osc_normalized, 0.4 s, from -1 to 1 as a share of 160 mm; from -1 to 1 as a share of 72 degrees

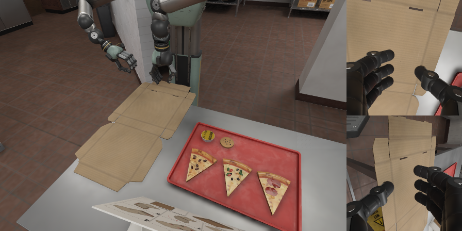R 327 -182 1003, 1 74 -67, 1 67 74, 30, tips 0 -25 145, 23 22 147, 0 23 147, -23 23 146. L 436 60 1040, 0 0 -100, 0 100 0, 30, tips 0 25 145, 23 -23 147, 0 -23 147, -23 -23 147. Base. Camera 1166 374 1526, -69 -26 -67, -33 94 -3

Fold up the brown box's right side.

[0.000, 0.002, 0.000, 0.000, 0.000, 0.000, 0.52, 0.000, 0.000, 0.000, 0.000, 0.000, 0.000, 0.000, 0.000, 0.000, 0.000, 0.000, 0.000, -0.001, 0.002, 0.000, 0.000, 0.000, 0.000, 0.52, 0.000, 0.000, 0.000, 0.000, 0.000, 0.000, 0.000, 0.000, 0.000, 0.000, 0.000, 0.000, 0.015, 0.283, -0.055]
